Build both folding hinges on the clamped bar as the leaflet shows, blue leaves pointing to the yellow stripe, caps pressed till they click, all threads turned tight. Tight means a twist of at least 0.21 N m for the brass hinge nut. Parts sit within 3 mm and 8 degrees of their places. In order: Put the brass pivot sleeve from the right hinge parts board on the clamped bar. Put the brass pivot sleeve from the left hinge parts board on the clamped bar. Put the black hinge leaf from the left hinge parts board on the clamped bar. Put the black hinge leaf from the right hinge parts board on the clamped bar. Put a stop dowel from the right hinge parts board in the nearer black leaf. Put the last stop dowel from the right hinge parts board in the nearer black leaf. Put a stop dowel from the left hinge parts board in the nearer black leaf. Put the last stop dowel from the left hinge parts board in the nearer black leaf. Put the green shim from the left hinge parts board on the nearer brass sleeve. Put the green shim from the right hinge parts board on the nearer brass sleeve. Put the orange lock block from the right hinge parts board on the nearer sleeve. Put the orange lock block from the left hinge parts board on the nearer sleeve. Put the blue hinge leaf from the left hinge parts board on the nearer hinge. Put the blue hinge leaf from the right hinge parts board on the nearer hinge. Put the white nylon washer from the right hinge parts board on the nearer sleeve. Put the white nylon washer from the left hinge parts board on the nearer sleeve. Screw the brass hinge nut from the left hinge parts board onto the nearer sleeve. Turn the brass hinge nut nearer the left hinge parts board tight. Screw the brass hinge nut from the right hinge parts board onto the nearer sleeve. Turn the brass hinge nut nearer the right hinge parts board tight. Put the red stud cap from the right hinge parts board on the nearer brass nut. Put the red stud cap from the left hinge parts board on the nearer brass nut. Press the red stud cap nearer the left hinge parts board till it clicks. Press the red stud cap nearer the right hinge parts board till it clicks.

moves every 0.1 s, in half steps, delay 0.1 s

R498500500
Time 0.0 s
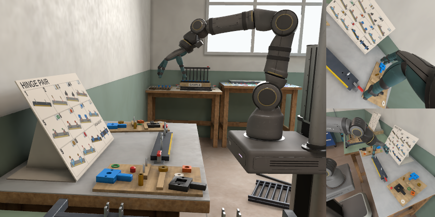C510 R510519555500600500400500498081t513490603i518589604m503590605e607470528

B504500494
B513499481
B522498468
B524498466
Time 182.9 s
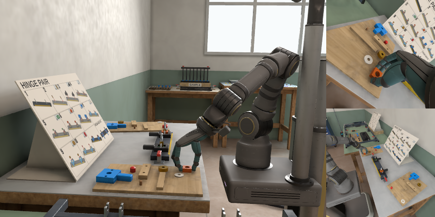C510 R518578456500600500401500511023t513520605i520555606m505556606e600503505

Rt500511497i499495498m500497498
R498498502t501518495i499493497m500495497
R498492502t502519494i499492497m500493497
R498480502t502518495i499490497
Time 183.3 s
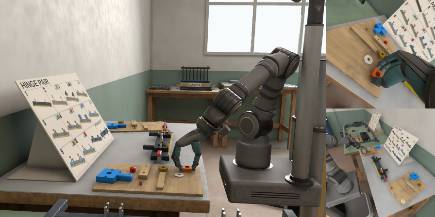C510 R518578456500600500401500511021t513521604i520554605m505555605e600503505

R497460507
R492440520m500492497
R478422548500498500500
R465418580500496500500
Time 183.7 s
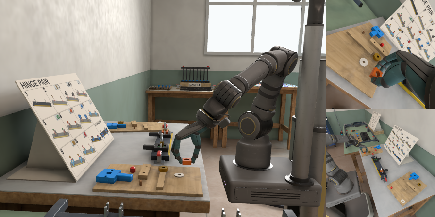C510 R517571458500600500401500511021t513522604i521554605m506555605e599502508

R453432609502496500500
R449450625502496500500
R444464632502496500500
R442474632500496500500
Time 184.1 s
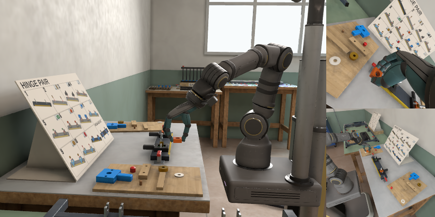C510 R510560474500600500400500508021t513522604i521554605m506555605e599499519

R446486623500496500500
R455496607
R465504582
R475510559500498500500
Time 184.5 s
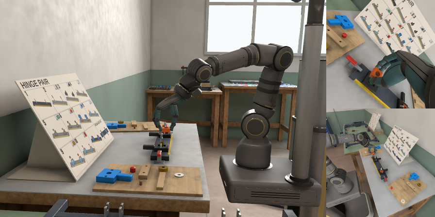C510 R502558494500600500400500506020t513522604i521554605m506555605e601499522

R484512537
R492512518t503517495
hold
R498504502
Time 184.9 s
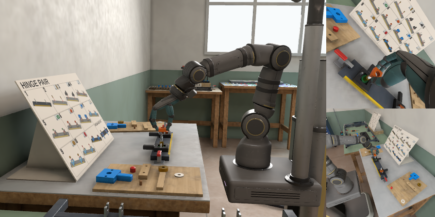C510 R500560500500600500400500505021t513522604i521554605m506555605e600498524

hold
R498500502
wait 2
R498500502502502500500
R497502503502504502500
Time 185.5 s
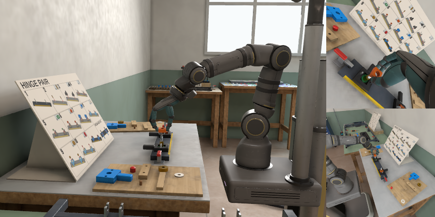C510 R500560500500600500400500505021t514521604i521554605m506555605e600498524

R496506501
R498510500502502500500
R498514500
R498516502
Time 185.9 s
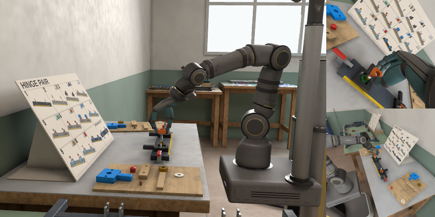C510 R500561500500600501400500507021t514521604i521554605m506555605e599498523

R498516502
R500514502
R500514502
R500514500
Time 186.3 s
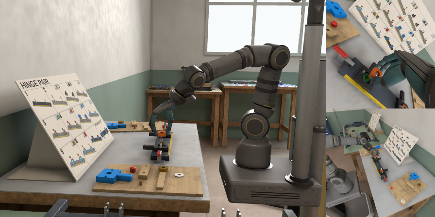C510 R500564500500600502400500507021t514521604i521554605m506555605e598498523

R498514500
R498514500
R498514502
R498516502
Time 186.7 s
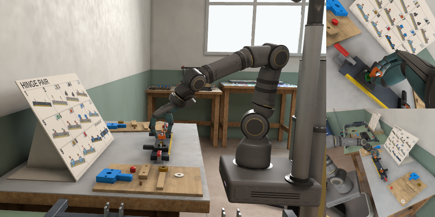C510 R500566500500600502400500507021t514521604i521554605m506555605e598498523

R500516502
R500516502
R500514500
R498514500
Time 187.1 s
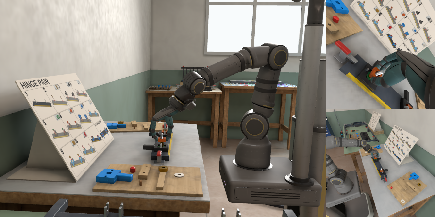C510 R500569500500600502400500507021t514521604i521554605m506555605e597498523

R498516502
R498500502
hold
hold
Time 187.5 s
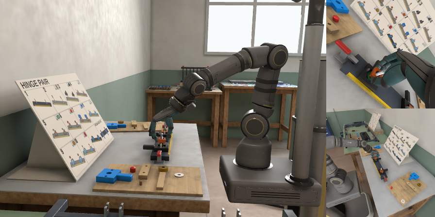C510 R500569500500600501400500507021t514521605i521554605m506554604e597498523

hold
hold
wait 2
R497498503498500500500
R497496503496498499500
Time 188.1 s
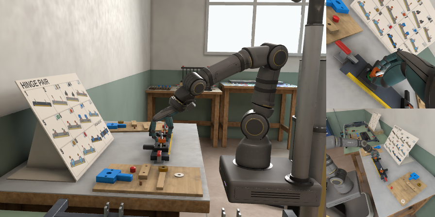C510 R500569500500600502400500507021t514521605i521554605m506554605e597498523

hold
R498500502
R498504502
R498508502
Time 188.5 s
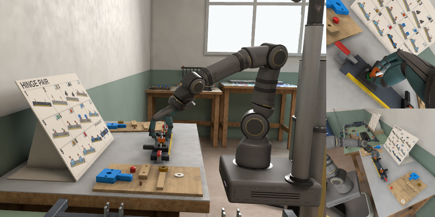C510 R499569500501600500400501506021t514521605i521554605m506554605e597498524

R498512502
R500514502
R500514502
R500514500
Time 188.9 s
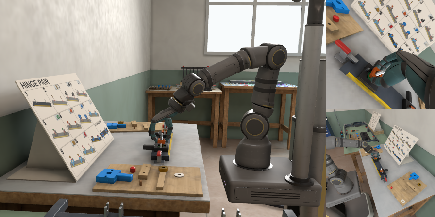C510 R499571500501600500400501506021t514521605i521554605m506554605e596498524

R498514500
R498514500
hold
hold
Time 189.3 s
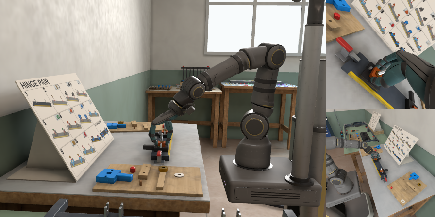C510 R499573500501600500400501506021t514521605i521554605m506554605e595498524

hold
R498500502
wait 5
Rt501509498i499495499m499497499
R500498502t500499500i500499500m500499500
Ri500501500m500501500
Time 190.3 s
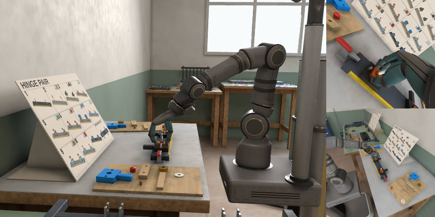C510 R499573500501600500400501506021t514521605i521554605m506554605e595498524

Rt500499500i500502500m500502500
R498498500t500499500i500502500m500503500
R498496500t500498500i500503500m500503500
Rt500495500i500507500m500506500
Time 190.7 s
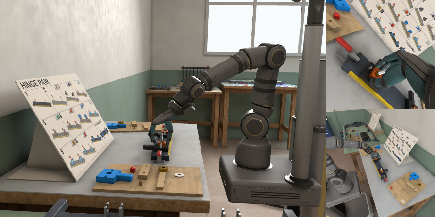C510 R499573500501600500400501506025t514519605i521556606m505557605e595498524

Rt500497500
Rt499498500
Ri499502500
hold
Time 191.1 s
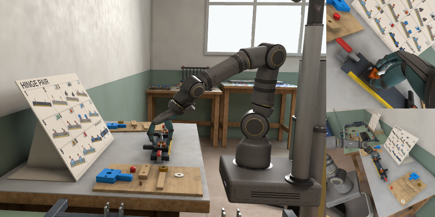C510 R499572500501600500400501506035t513515605i521563606m506562605e595498524

hold
R500486502t500496500i500505500m500505500
R500468502t500490500i500510500m500511500
R498442502t500485500i500515500m500516500
R497428497500496500500t500482500i500517500m500518500
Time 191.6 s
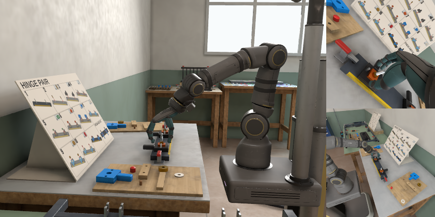C510 R499569500501600500400501506047t513510605i520569606m506569605e596498524

R486432476500484500500t500484499m500516500
R474448450500466500500i500510499
R456470416500444500500
R442486388500428500500
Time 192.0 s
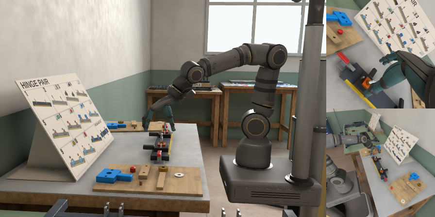C510 R497559495501600500400501495081t513492604i520586605m506587605e597498525

R431498370500418500500
R429506362498414500500
R429512360498412500500
R429516360496412501500
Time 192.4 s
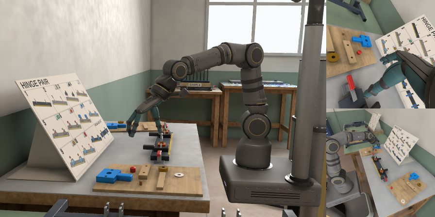C510 R486558475501600501413502451081t513491604i520588605m506588605e577498528

R429522360496412501500
R430528366497414503500
R438538381497422503500
R449548401498432502500
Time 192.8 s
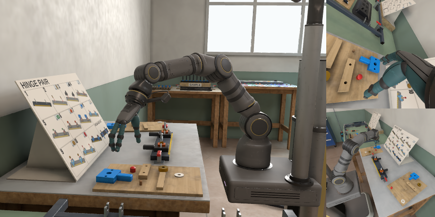C510 R475562452501600501447501415081t513491604i520588605m506588605e549510526

R464554430498446500500
R478552458498460500500
R487538480498474500500
R494524493498484500500
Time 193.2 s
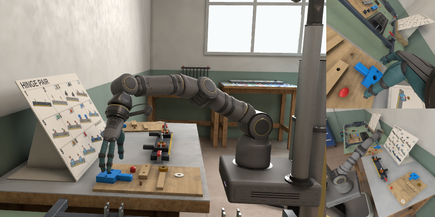C510 R469570440500600500476500403081t513491604i520588605m506588605e535530514

R498512498
hold
hold
hold
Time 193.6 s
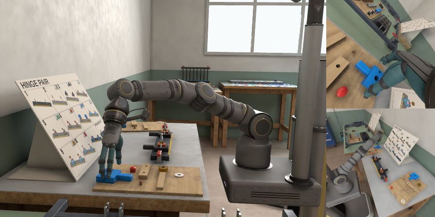C510 R468573439500600500480500402081t513491604i520588605m506588605e533535511

hold
hold
R501496504
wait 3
R502512502t500505501i500497501m500497500
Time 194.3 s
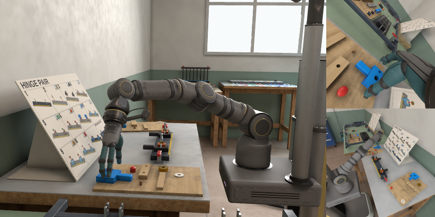C510 R468573439500600500480500402081t513491604i520588605m506588605e533534512

R502524502t500507501i500495501m500495500
R503528503m500495500
R501524504t500504500i500497500m500495500
Rt500503499i500497499m500495500
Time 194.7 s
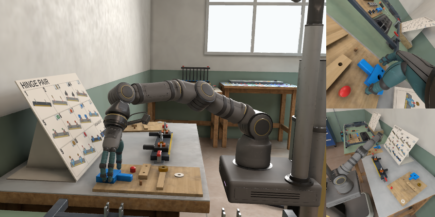C510 R468576439500600500480500402072t513498605i520583606m506583605e533534513

Rt500503499m500495500
Rt500504500i500497500m500495500
Rt500506500i500495500m500495500
Rt500506500i500495500m500495500
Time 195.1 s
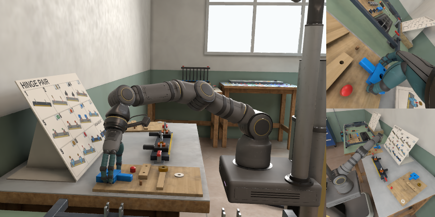C510 R468577439500600500480500402064t513502604i520579605m505577605e533534514

Rt500505500i500496500m500495500
Rt500505500i500495500m500495500
Rt500499500i500495500m499500500
Rm500501500
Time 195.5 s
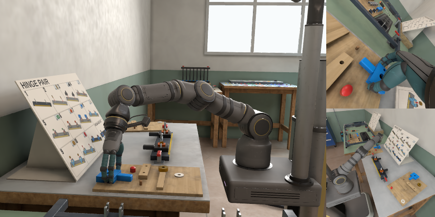C510 R468577439500600500480500402055t513506604i520574605m505573605e533534514

Rt500510500m500496500
R500492502t501521498i500494500m500491499
R500482502t502529496i499490500m500487498
R503464505500498502500t502526496i499489500
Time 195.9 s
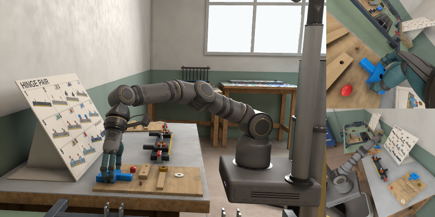C510 R468577440500600500480500402053t513507604i520573605m505573605e533534514

R508448517t502526495i499486499m500486497
R522432542500496500500
R539424571500494500500
R553432599500492500500
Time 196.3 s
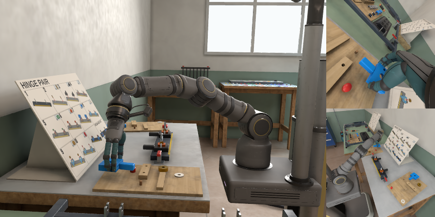C510 R470569443500600500482500402052t513508604i520573605m506573605e534531515

R563446613500492500500
R568462620e568420608
R569472624500494498500
R572478625502492498500
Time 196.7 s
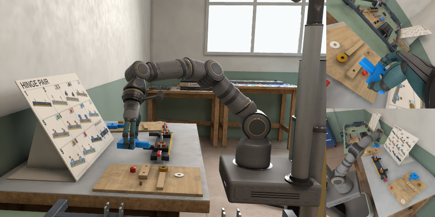C510 R480560461499600500486499401052t513508604i520573605m506573605e543516532

R570484626502492498500
R571488623502492498500
R569492622500492498500
R565498612
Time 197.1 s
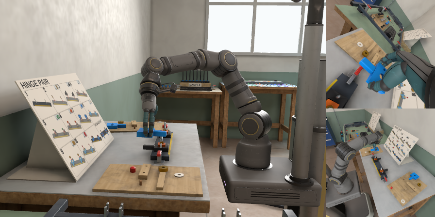C510 R492557481499600500490500401052t513508604i520573605m506573605e558506545

R555502598500494498500
R544508576
R532512558502496498500
R521512536
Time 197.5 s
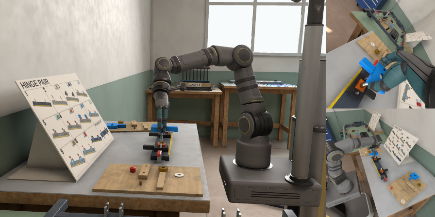C510 R501558496499600499493499400052t513508604i520573605m506573605e573500547

R511512522
R504508509500498500500
hold
hold
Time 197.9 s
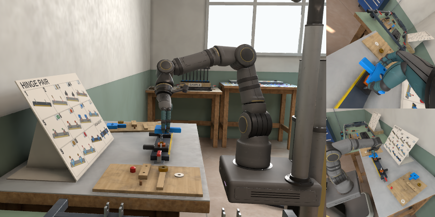C510 R503560500500600500494500400052t513508604i520573605m506573605e576500547

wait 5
R498500500
hold
hold
hold
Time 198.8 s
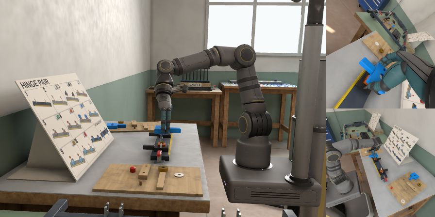C510 R503560500500600500494500400052t513508604i520573605m506573605e576500547

hold
R498500502
R497502503500500498500
R497506503
R498510500
R498514500
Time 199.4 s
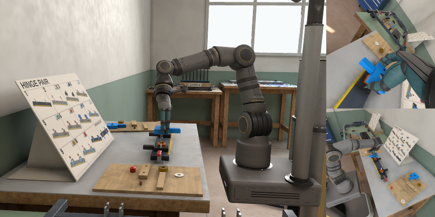C510 R503560500500600500494500400052t513508604i520573605m506573605e575500547

R500514500
R500514500
R500514502
R500514502
